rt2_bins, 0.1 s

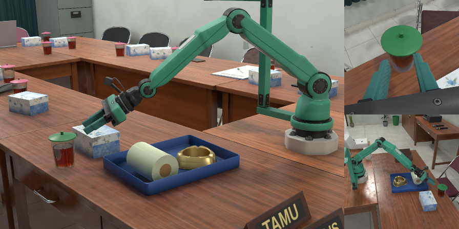R 633 -377 887, 75 -44 -50, -42 -89 17, 36. Camera 1326 874 1325, -61 -74 -28, -77 64 -3

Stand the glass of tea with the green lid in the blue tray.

0 131 126 126 128 128 129 80
